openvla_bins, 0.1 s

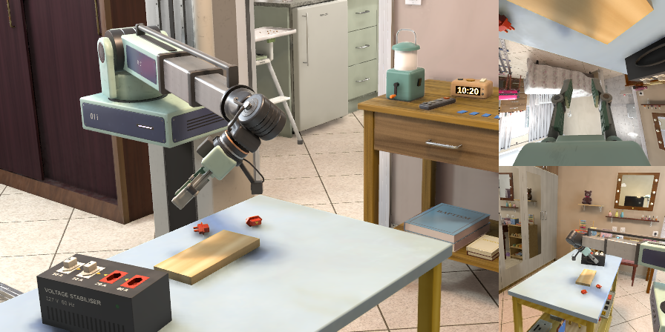R -133 61 1655, -69 68 24, -5 28 -96, 33. Base. Camera 686, -4 -95 -30

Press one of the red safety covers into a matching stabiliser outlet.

138 130 148 128 118 129 89 128 128 128
